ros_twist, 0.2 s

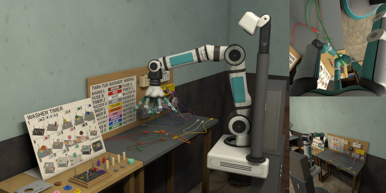R 484 126 206, -3 12 -99, -28 95 13, 19, tips 0 -17 132, 113 -37 129, 11 14 133, -11 14 133, -112 -36 130. Base. Camera -268 1811 721, 42 -88 -22, -90 -43 0

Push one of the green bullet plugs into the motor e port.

twist: {linear: {x: -0.001, y: 0.006, z: 0.125}, angular: {x: 0.24, y: 0.04, z: -1.15}}
gripper: {position: 0.005}
thumb: {thumb_x: 0.000, thumb_y: 0.000, thumb_z: 0.000}
index: {index_x: 0.000, index_y: 0.000, index_z: 0.000}
middle: {middle_x: 0.000, middle_y: 0.000, middle_z: 0.000}
ring: {ring_x: 0.006, ring_y: 0.001, ring_z: -0.003}
little: {little_x: 0.000, little_y: 0.000, little_z: 0.000}
cmd_vel: {linear: {x: 0.000, y: 0.000}, angular: {z: 0.00}}
